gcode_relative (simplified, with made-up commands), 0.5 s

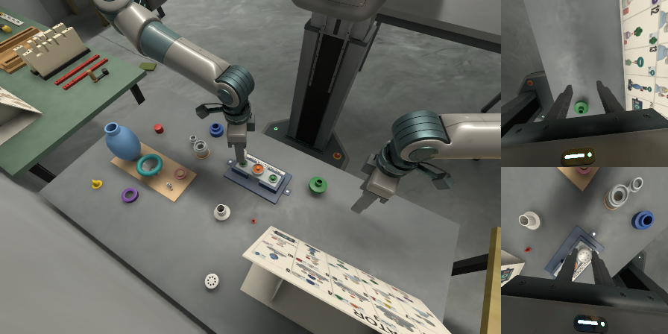R 487 -60 95, 0 0 -100, -86 -50 0, 35. L 460 304 121, 0 0 -100, 100 0 0, 60. Base. Camera 826 200 713, -43 -29 -86, -52 85 -2

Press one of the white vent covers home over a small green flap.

T1 G91 G1 X1.0 Y1.6 Z-16.8 A0.0 B0.0 C0.0 S0.0
T2 G91 G1 X-0.3 Y-0.2 Z-0.2
